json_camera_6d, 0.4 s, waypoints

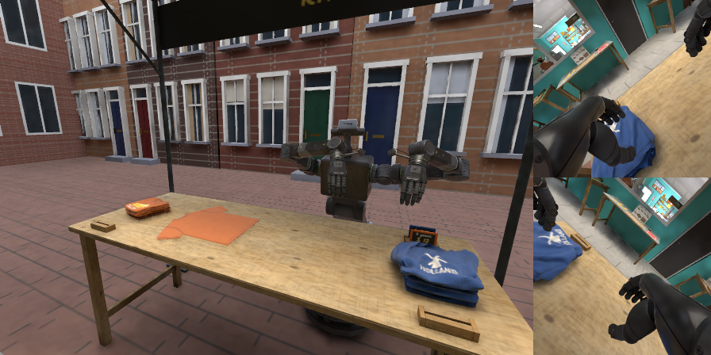R 314 65 1032, 1 99 13, -26 13 -96, 55, tips 14 12 124, 21 82 125, 4 82 125, -13 83 121, -28 85 109. L 534 85 940, -10 98 19, 54 -10 83, 56, tips 15 -12 124, 21 -82 126, 4 -82 125, -12 -83 122, -28 -85 110. Base. Camera 545, 0 -98 -22
{"right": {"position": [0.314, 0.065, 1.032], "rotation": [0.967, 0.028, -0.255, -0.256, 0.130, -0.958], "gripper": 0.055, "thumb": [0.014, 0.012, 0.124], "index": [0.021, 0.082, 0.125], "middle": [0.004, 0.082, 0.125], "ring": [-0.013, 0.083, 0.121], "little": [-0.028, 0.085, 0.109]}, "left": {"position": [0.534, 0.085, 0.940], "rotation": [-0.833, -0.189, 0.520, 0.544, -0.103, 0.833], "gripper": 0.056, "thumb": [0.015, -0.012, 0.124], "index": [0.021, -0.082, 0.126], "middle": [0.004, -0.082, 0.125], "ring": [-0.012, -0.083, 0.122], "little": [-0.028, -0.085, 0.110]}, "base": [0.000, 0.000, 0.000]}

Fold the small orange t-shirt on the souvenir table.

{"right": {"position": [0.313, 0.065, 1.032], "rotation": [0.967, 0.027, -0.255, -0.257, 0.129, -0.958], "gripper": 0.056, "thumb": [0.015, 0.012, 0.124], "index": [0.021, 0.082, 0.125], "middle": [0.004, 0.082, 0.125], "ring": [-0.013, 0.083, 0.122], "little": [-0.028, 0.085, 0.109]}, "left": {"position": [0.534, 0.085, 0.940], "rotation": [-0.833, -0.188, 0.521, 0.544, -0.103, 0.833], "gripper": 0.056, "thumb": [0.015, -0.012, 0.124], "index": [0.021, -0.082, 0.126], "middle": [0.004, -0.083, 0.125], "ring": [-0.012, -0.083, 0.122], "little": [-0.028, -0.085, 0.110]}, "base": [-0.003, -0.121, 0.020]}
